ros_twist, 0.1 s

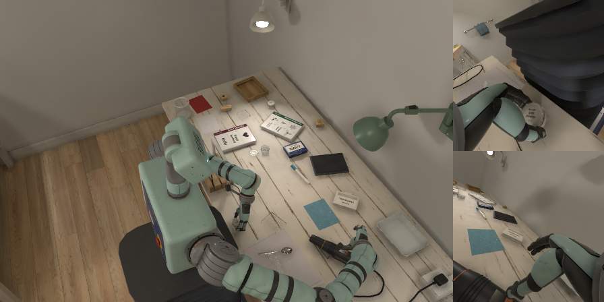R 597 -197 98, -3 42 -91, 83 51 21, 72, tips 13 -3 105, 17 82 105, 4 82 106. L 248 91 32, -31 19 -93, 23 97 12, 39, tips 12 -9 104, 17 -61 105, 3 -60 105. Base. Camera -72 -748 1462, 23 64 -74, 92 -40 -6

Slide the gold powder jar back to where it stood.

right_twist: {linear: {x: 0.000, y: 0.000, z: 0.000}, angular: {x: 0.00, y: 0.00, z: 0.00}}
right_gripper: {position: 0.073}
right_thumb: {thumb_x: 0.000, thumb_y: 0.000, thumb_z: 0.000}
right_index: {index_x: 0.000, index_y: 0.000, index_z: 0.000}
right_middle: {middle_x: 0.000, middle_y: 0.000, middle_z: 0.000}
left_twist: {linear: {x: 0.006, y: 0.012, z: -0.004}, angular: {x: 0.01, y: 0.02, z: -0.58}}
left_gripper: {position: 0.024}
left_thumb: {thumb_x: 0.000, thumb_y: 0.000, thumb_z: 0.000}
left_index: {index_x: 0.000, index_y: 0.000, index_z: 0.000}
left_middle: {middle_x: 0.000, middle_y: 0.000, middle_z: 0.000}
cmd_vel: {linear: {x: 0.000, y: 0.000}, angular: {z: 0.00}}
